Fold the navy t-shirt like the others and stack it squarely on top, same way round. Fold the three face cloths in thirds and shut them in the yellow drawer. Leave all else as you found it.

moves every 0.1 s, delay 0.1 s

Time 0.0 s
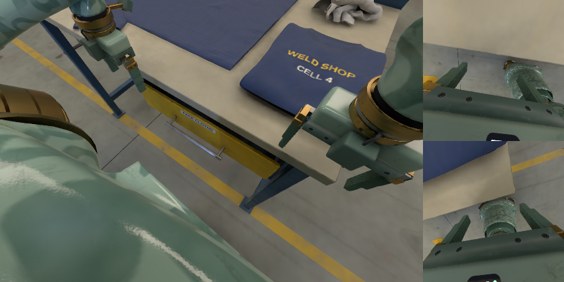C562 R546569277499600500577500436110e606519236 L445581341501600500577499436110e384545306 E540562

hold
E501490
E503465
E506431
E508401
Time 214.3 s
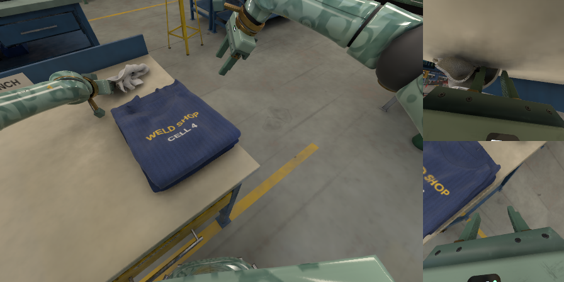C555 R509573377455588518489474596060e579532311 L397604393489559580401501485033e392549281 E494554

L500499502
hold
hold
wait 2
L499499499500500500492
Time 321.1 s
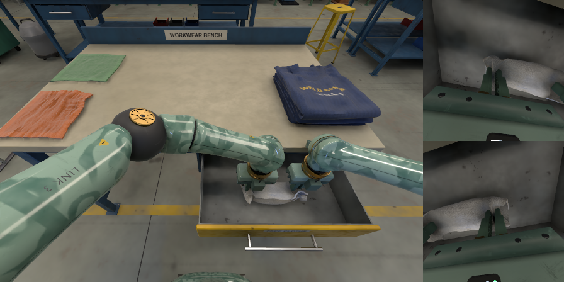C552 R574641309500600499600500500008e626564263 L535640309500600499600500501009e470556297 E500552

R500499500 L500500500
hold
hold
hold
hold
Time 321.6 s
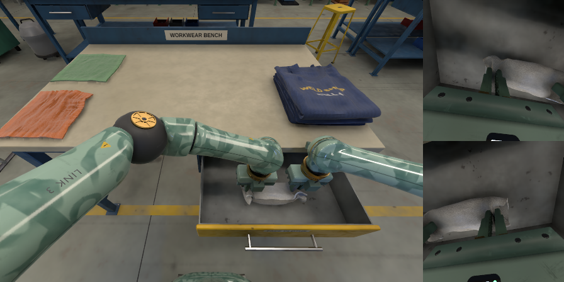C552 R574641309500600499600500500008e626564263 L535640309500600500600500501009e470556297 E500552

hold
R500508501 L499507501500501500500
R499516503501500501500 L499515502
R499519503 L500519503
R500517503 L500517503501500499500
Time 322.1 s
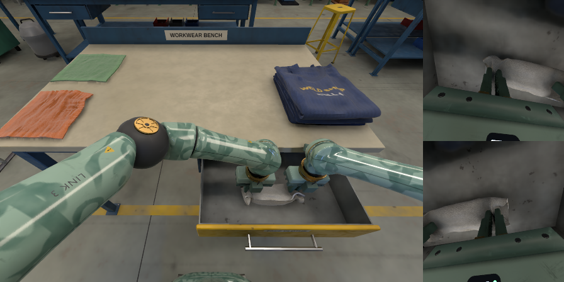C552 R574647310499600500600501500008e624567263 L535646310500600499600500500009e471560295 E500552

R500510502 L500510501
R499503500
hold
hold
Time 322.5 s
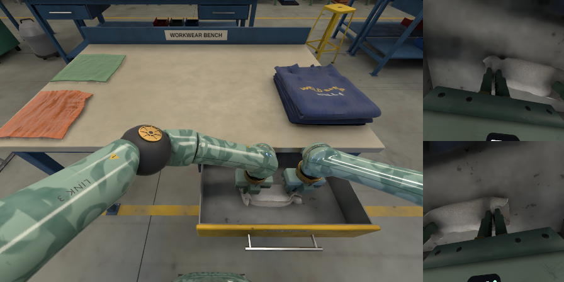C552 R574650310499600500600501500008e623568264 L535648310501600500600499500009e471562295 E500552

hold
R500500500
R500501500 L500501500
R500503500500499500500 L500503501
R501504501 L500504500
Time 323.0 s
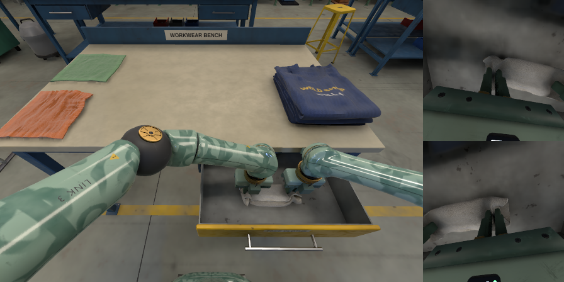C552 R574650310499600500600501500008e623568264 L535649310501600500600499500009e471562295 E500552

R501504501 L500504500
R500504500 L500504500
R500504500 L499504501
R500504500 L499504501
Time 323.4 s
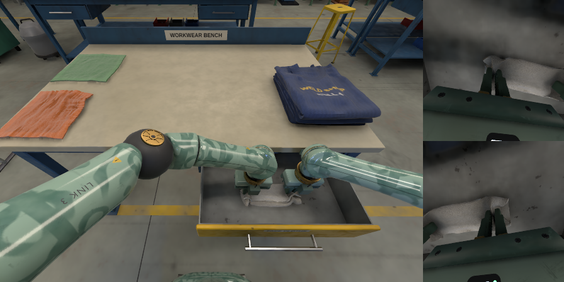C552 R574653311499600500600501501008e622570264 L535651311501600500600499500009e472564294 E500552

R499504500 L500504501
R500504500 L500504500
R500504500 L500504500
R500504501 L500504500500500501500
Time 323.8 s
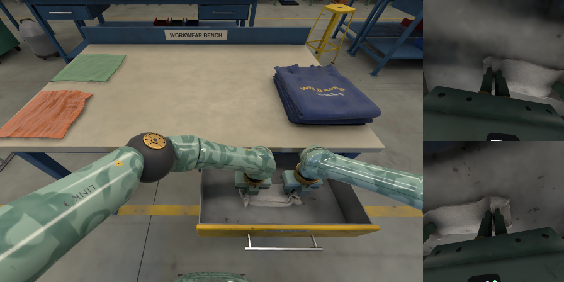C552 R574655311499600500600501501008e622571264 L535653311501600500600499500009e473565293 E500552

R500504501500500499500 L500504500
R500499500500500500500 L500499500500500500500
R501498499
hold
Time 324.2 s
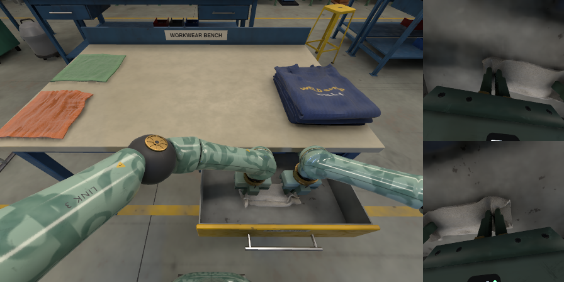C552 R574655311499600500600501501008e622571264 L535653311500600500600500500009e473566292 E500552

hold
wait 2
R502500500500500499509 L498500499500500500510
R504500500500500499516 L496500499500500500516
R505500499 L495501500e494504501
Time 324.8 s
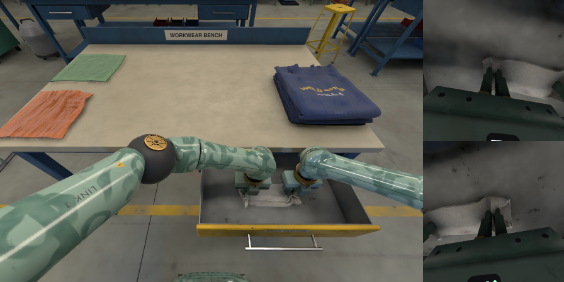C552 R575655311500600500600500501024e622570264 L534653311500600500600500500025e472565293 E500552

R505500499500500500508 L495500500500500500508
R504500500 L495500499
R504500500500500500508 L496500499500500500508
R504500500 L495500500
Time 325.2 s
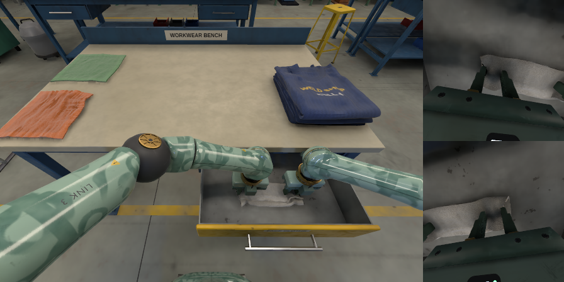C552 R577655311500600500600500501040e623570263 L532653311500600500600500500041e470566294 E500552

R504500500500500500508 L495500500500500501508
R505500500 L495500500
R505500500500500500508 L496500500500500500508
R505500500 L495500500
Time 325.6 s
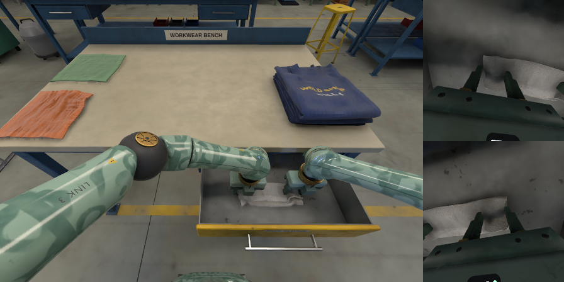C552 R579655311500600500600500501056e623569262 L530653311500600500600500500057e468566295 E500552

R504500499 L495500499
hold
hold
L500500500
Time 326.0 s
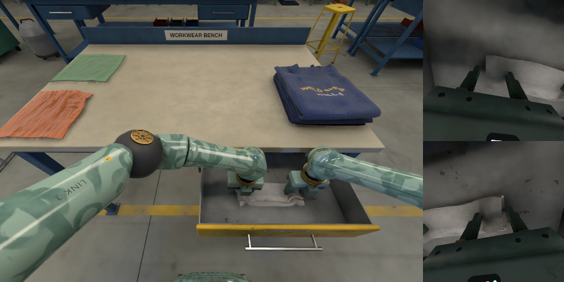C552 R580655311500600500600500501056e624569262 L529653311500600500600500500057e466566295 E500552

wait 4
R499500500 L499501500
hold
hold
hold
R500494500 L499494500
